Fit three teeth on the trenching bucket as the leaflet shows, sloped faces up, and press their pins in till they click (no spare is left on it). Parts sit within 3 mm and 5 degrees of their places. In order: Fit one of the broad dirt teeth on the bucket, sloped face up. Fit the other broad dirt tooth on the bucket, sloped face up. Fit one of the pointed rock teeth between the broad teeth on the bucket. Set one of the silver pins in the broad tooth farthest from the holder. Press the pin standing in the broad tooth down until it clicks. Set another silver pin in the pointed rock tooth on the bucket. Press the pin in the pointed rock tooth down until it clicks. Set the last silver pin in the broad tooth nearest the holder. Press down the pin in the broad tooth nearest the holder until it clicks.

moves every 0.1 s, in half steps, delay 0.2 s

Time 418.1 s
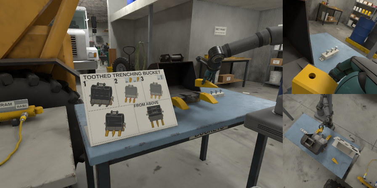C516 R592558483473590534577498564036t512514605i517563605m503563606e656494426

R482590464503528503500
R486576485502518501500
R491548498501508502500
hold
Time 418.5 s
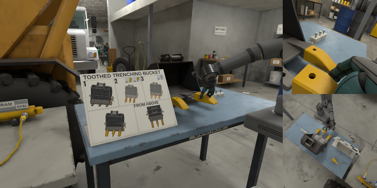C516 R588576474479588542589499546036t512514605i517563605m503562606e644506421

hold
hold
hold
hold
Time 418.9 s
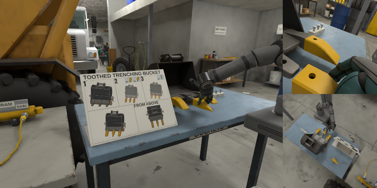C516 R587581473479588543590499544036t512514605i517563605m503563606e643508421

hold
R502494501
R502492501
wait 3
R499494513
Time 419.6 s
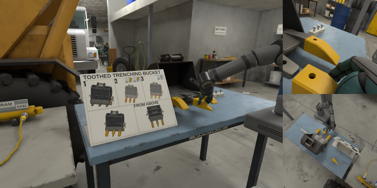C516 R587580474479588543590499545036t512514605i517563605m503563606e643508421

R494492524499500502500m501485495
R489492534
R484492540
R482494542
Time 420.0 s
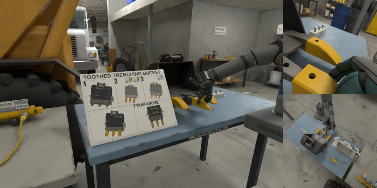C516 R586580478479588542590500544036t512514605i517563605m504563606e642508423

R482494542
R484494540
R484494533
R487494528
